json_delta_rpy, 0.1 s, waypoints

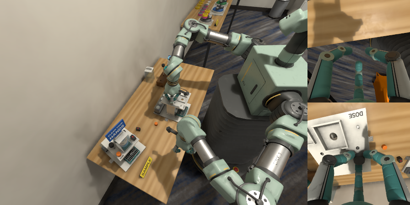R 484 -21 169, 0 0 -100, 87 49 0, 24, tips 0 -18 147, 17 10 148, -18 10 147. L 419 274 140, 0 0 -100, 0 -100 0, 34, tips 0 25 147, 22 -12 147, -22 -13 147. Base. Camera 494 548 884, 11 -60 -79, -99 -9 -7

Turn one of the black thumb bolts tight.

{"right": {"position": {"x": 0.2, "y": 0.0, "z": -0.5}, "rotation": {"roll": -0.1, "pitch": 0.1, "yaw": -6.5}, "grip": 0.04, "thumb": {"thumb_x": 0.0, "thumb_y": 20.3, "thumb_z": -11.8}, "index": {"index_x": -27.7, "index_y": -16.5, "index_z": -19.7}, "middle": {"middle_x": 27.8, "middle_y": -15.6, "middle_z": -18.7}}, "left": {"position": {"x": 0.1, "y": -0.2, "z": 0.0}, "rotation": {"roll": 0.1, "pitch": 0.0, "yaw": 0.0}, "index": {"index_x": 0.3, "index_y": -0.1, "index_z": 0.1}, "middle": {"middle_x": -0.3, "middle_y": -0.1, "middle_z": 0.1}}, "base": {"forward": 0.1, "left": 0.1, "turn_left": 0.0}}
